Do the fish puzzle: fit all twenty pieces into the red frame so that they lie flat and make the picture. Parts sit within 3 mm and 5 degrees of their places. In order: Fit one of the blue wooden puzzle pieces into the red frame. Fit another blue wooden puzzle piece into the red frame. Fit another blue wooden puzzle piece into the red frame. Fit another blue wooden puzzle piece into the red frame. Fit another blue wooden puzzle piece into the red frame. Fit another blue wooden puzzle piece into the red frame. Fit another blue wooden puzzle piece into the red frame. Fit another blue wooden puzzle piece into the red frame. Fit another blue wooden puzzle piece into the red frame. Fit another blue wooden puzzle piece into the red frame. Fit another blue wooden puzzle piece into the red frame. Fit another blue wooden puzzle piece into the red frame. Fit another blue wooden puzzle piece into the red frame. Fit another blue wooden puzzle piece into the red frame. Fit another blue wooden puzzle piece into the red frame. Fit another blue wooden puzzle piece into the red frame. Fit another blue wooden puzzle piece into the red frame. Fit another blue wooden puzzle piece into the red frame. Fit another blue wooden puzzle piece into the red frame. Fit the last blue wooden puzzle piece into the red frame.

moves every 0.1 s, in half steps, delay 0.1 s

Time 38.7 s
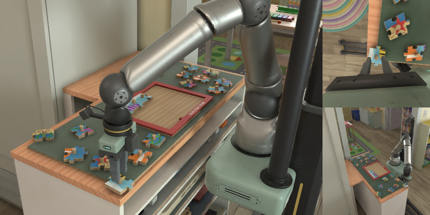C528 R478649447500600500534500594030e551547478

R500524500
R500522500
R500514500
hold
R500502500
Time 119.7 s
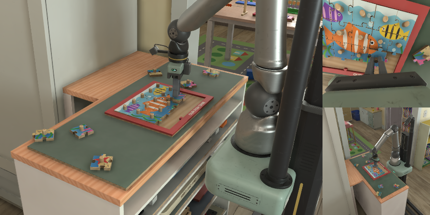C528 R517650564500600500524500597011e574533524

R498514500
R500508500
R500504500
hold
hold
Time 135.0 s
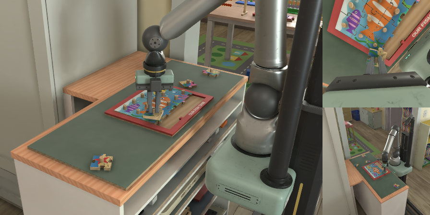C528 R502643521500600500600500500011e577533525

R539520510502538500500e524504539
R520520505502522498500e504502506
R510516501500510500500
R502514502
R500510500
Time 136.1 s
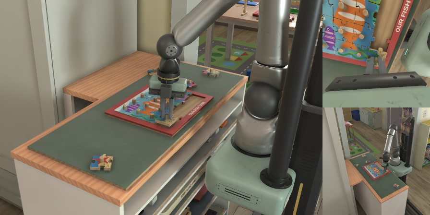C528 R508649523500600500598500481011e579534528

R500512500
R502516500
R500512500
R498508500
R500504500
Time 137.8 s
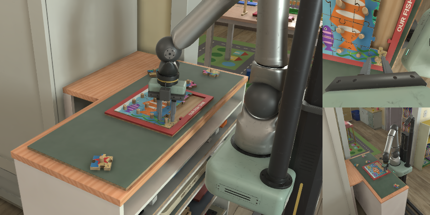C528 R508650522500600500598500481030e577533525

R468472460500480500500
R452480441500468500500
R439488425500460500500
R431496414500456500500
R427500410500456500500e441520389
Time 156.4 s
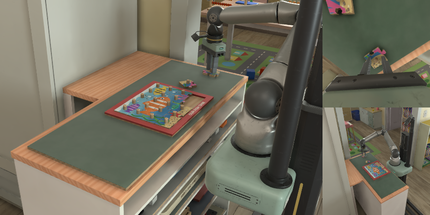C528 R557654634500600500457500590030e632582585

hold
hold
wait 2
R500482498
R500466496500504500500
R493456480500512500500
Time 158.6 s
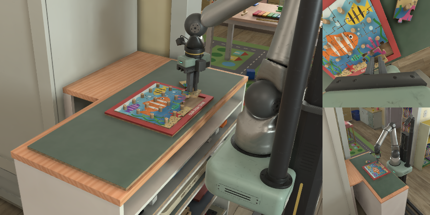C528 R530645560501600500584499555011e605539544

R493518480498514502500
R498516492498506500500
R498514498500502500500
R498508500
hold
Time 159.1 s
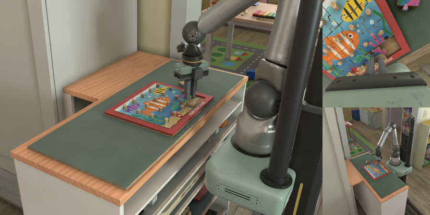C528 R529649557500600500588500548011e601538541

R500500500
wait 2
R500502500
R500506500
R500512500
R500514500
R500512500
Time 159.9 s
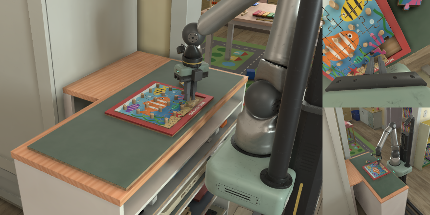C528 R529651557500600500588500548011e598537540

R500510500
hold
hold
hold
R500500500500500500519
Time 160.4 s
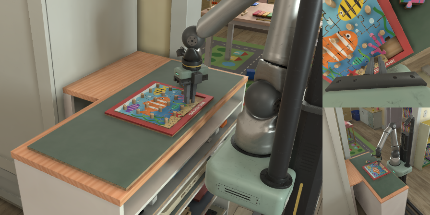C528 R529652557500600500587500548011e597537540

hold
hold
hold
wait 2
R500484504500498500500
R501468512500492500500
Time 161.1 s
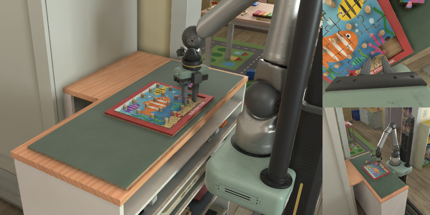C528 R529651558500600500587500549030e598537540

R502466532500482500500e538514528
R501470552500470500500
R503480580500454500500
R502490600500440500500e512524561
R503496614500436500500e517536583
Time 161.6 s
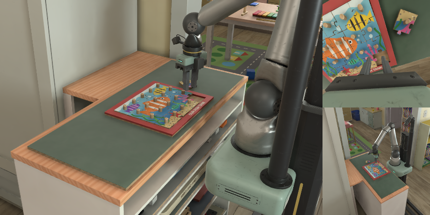C528 R529644575500600499564501577030e605542552

R503500616502438500500e519546589
R502506604502446500500
R503512586502458500500
R502518560502474500500
R500520534502486500500
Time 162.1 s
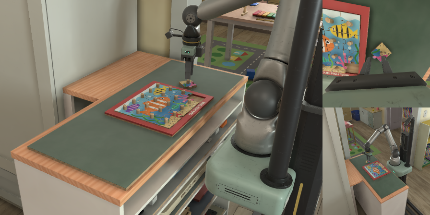C528 R530646599500600499526501597030e609552569

R499516516
R500512506
R500506500500500500500
hold
R500500500
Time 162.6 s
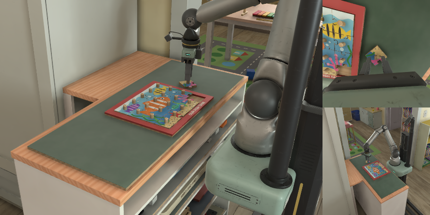C528 R530649603500600500522500598030e609555574

hold
R500502500
R500512500
R500522500
R500520500
R500514500
hold
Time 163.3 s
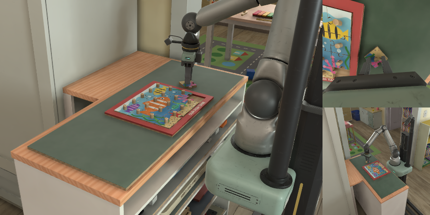C528 R530653603500600500522500598030e608556576

R500502500
R500500500500500500470
hold
hold
hold
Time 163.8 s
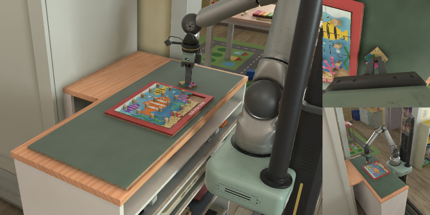C528 R530654603500600500522500598011e608556576

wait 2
R500484500
R500466498500504500500
R502456492500518500500
R503456486500534500500
R505466476500552500500
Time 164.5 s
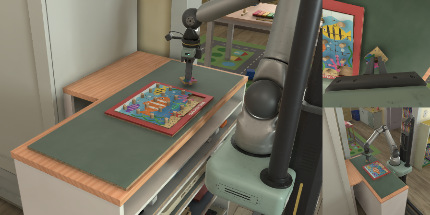C528 R530647602500600500528500596011e608554572

R504480468500566500500e482460441
R506490462500576500500e474460435
R508496459498584500500
R505500458498586500500
R505500458500584500500
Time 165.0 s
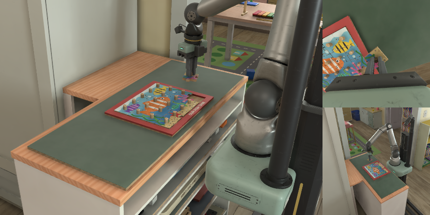C528 R532642592500600500585500552011e600540549

R507500457500584500500e461472420
R508500459500586500500e476482435
R508500459500586500500e493490452
R507500457498586500500e508496467
R507500457498586500500e519498477
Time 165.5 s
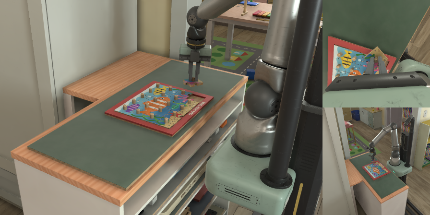C528 R534642581500600501598500480011e594535534

R506500460500584500500e523500481
R506506464500578500500
R506512470500570500500
R503516478500554500500
R501520486500536500500
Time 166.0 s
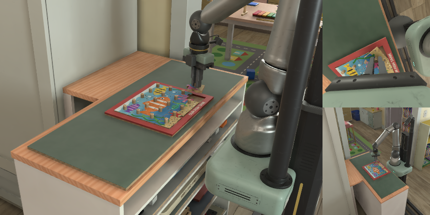C528 R535643571500600500557500418011e598535528

R502520494500520500500
R502518498500510502500
R500514500
R500508500500500500500
hold
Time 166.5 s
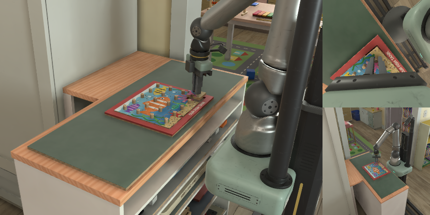C528 R536648569500600500540500409011e594534527

R500500500
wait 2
R500502500
R500506500
R500512500
R500514500
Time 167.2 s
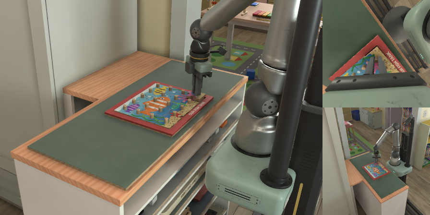C528 R536650569500600500541500409011e592534527

R500514500
R500510500
hold
hold
R500500500500500500519
hold
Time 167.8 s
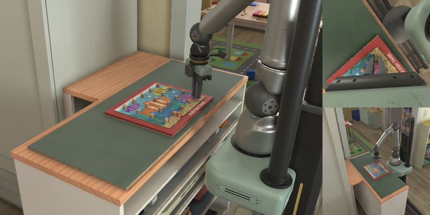C528 R536652569500600500541500409011e589534527

hold
hold
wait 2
R500482502
R500464508
R505450518e549506507
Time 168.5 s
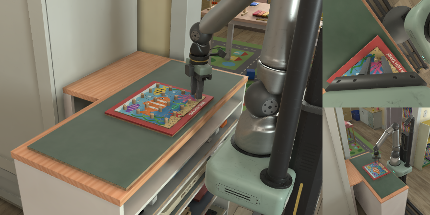C528 R536651569500600500541500409030e591534527

R508440530500500500540e549508507
R515434547500500500540e536506504
R518432565500500500540e518504501
R523432581500500500540e498500502
R525434585500500498531e484498505
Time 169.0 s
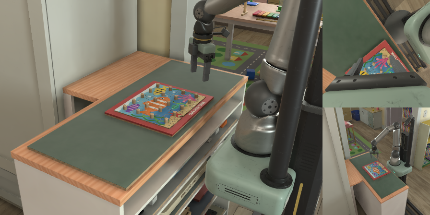C528 R539634580499600500541500409079e601535528

R521444575
R516454559
R512470539
R507484524
hold
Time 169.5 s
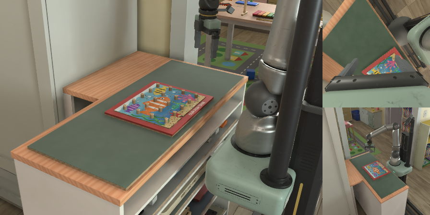C528 R544620598500600500541500409110e596534529

R500498502
R500500500
hold
hold
hold
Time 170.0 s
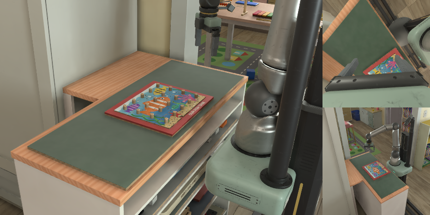C528 R544619599500600500541500409110e594534529

hold
hold
hold
hold
hold
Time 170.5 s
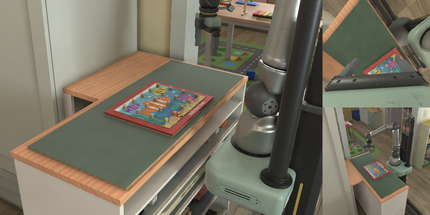C528 R544619599500600500541500409110e594534529

hold
hold
hold
hold
hold
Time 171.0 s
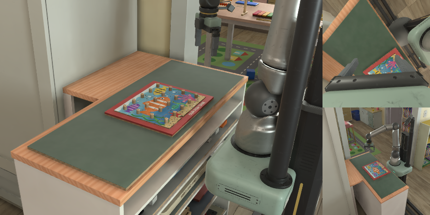C528 R544619599500600500541500409110e594534529

done
